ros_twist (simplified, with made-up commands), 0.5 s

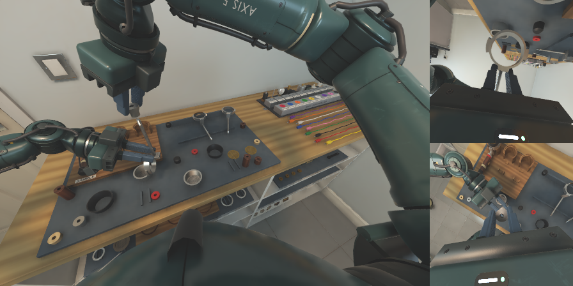R 394 120 311, 28 41 -87, 85 -53 3, 24. L 401 132 151, 0 -90 -43, 100 0 1, 20. Base. Camera 111 -12 457, 71 -10 -70, -14 -99 0

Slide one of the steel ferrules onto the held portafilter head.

right_twist: {linear: {x: 0.003, y: 0.001, z: -0.040}, angular: {x: 0.00, y: 0.00, z: 0.00}}
right_gripper: {position: 0.000}
left_twist: {linear: {x: 0.000, y: 0.000, z: 0.000}, angular: {x: 0.00, y: 0.00, z: 0.00}}
left_gripper: {position: 0.000}
cmd_vel: {linear: {x: 0.000, y: 0.000}, angular: {z: 0.000}}
